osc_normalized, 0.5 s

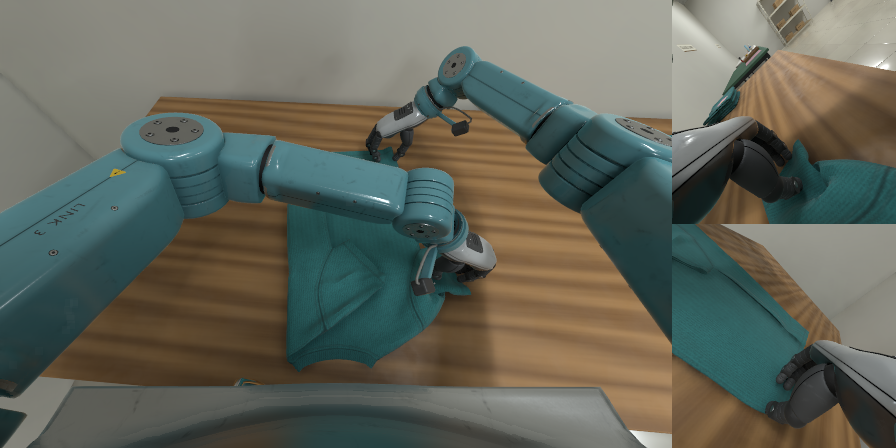R 644 -126 23, 4 0 -100, 5 100 0, 28, tips 15 25 124, 21 68 125, 4 69 125. L 337 -209 23, 0 0 -100, -1 100 0, 28, tips 15 -25 125, 21 -68 125, 4 -69 125. Base. Head 0 58. Camera 172 0 464, 53 0 -85, 0 -100 0

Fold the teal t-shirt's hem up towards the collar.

[0.001, 0.001, -0.045, 0.000, 0.000, 0.000, 0.40, 0.000, 0.000, 0.000, 0.000, 0.000, 0.000, 0.000, 0.000, 0.000, -0.008, -0.001, -0.048, 0.000, 0.000, 0.000, 0.41, 0.000, 0.000, 0.000, 0.008, -0.002, -0.001, 0.000, 0.000, 0.000, 0.000, 0.000, 0.000, 0.000, 0.000]
